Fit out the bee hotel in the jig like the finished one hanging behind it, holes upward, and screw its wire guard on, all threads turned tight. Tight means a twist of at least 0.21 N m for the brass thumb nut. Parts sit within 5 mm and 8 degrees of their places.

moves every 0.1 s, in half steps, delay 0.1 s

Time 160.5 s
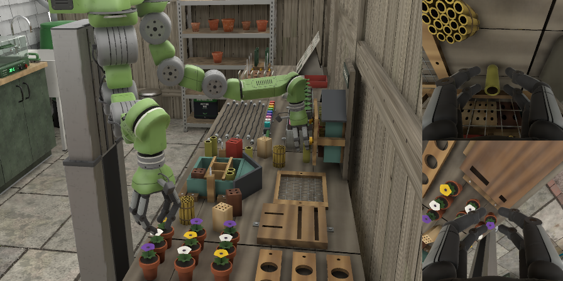C520 R465640489501600500418501443020t519482647i518518647m482518646r482482647e440598559 L585673695517598497517500598036t518526647i518474647m482474647r482526647e497608692

Lt500497499i500506498m500505499r500494498
Lt500499500i500502500m500501500r500499500
Lt500499500i500501500m500502499r500497499
Lt500493499i500509498m500510498r500490498
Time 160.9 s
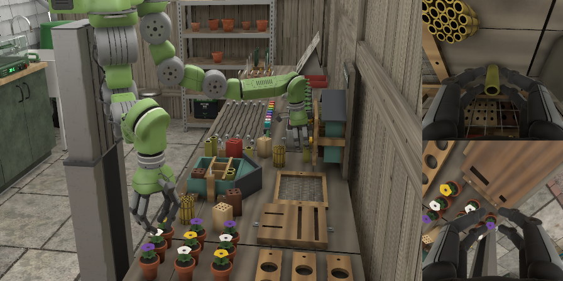C520 R465640489501600500418501443020t519482647i518518647m482518646r482482647e440598559 L585673695517598497517500598025t518521646i518480647m482478647r482521647e497608692

Lt500488496i500517494m500518494r500482494
Lt500487495i500519492m500521492r500479492
Lt500492497i500512495
L496498501t500498499i500504499m500519493r500481493
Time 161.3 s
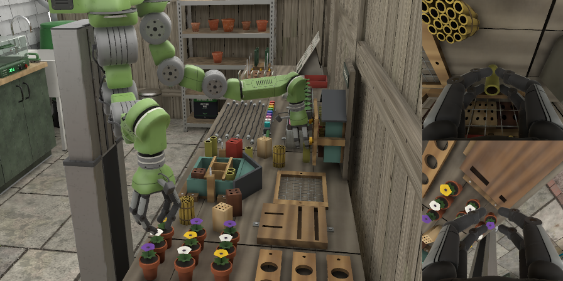C520 R465640489501600500418501443020t519482647i518518647m482518646r482482647e440598559 L585673695517598497517500598000t518509643i518496641m482480646r482519646e497608692

L492494502t500508504i500487506m500504500r500497500
L486490503
L473494505m500505500r500496500
L463498507m500507499r500495499
